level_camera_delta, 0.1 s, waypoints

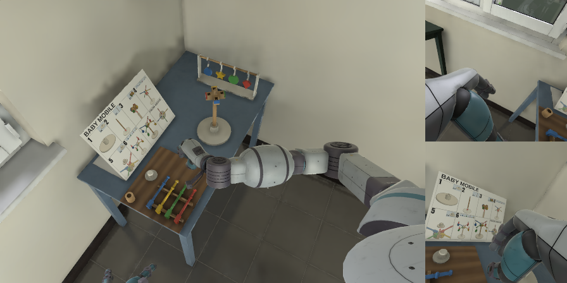R -87 1042 597, -25 94 25, -40 -33 85, 23, tips 21 36 153, 34 79 155, 9 80 154. L -245 1028 176, 5 72 69, 97 -19 12, 119, tips 21 14 152, 30 -130 154, 6 -130 154. Base. Camera 1251, 1 84 55, 100 -2 0

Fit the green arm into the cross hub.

R481527462494480484501t500501501i499499499m500500500 L500501500500500500500t500500500 B500500500
